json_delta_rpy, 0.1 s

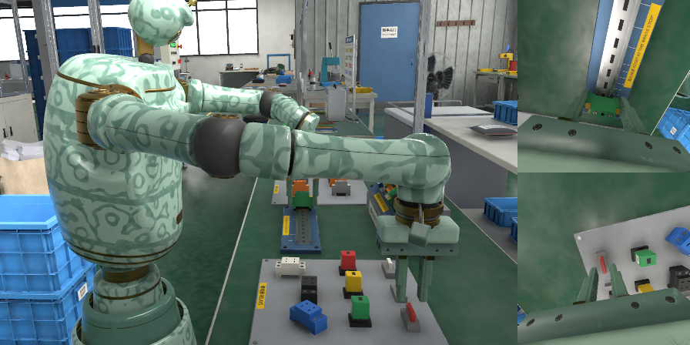R 632 -419 57, -1 0 -100, -100 1 1, 21. L 475 79 41, 0 1 -100, -100 2 0, 55. Base. Camera 445 -1066 427, -7 96 -26, 100 7 -3

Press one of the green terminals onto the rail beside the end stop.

{"left": {"position": {"x": 0.8, "y": 0.7, "z": -4.9}, "grip": 0.41}}
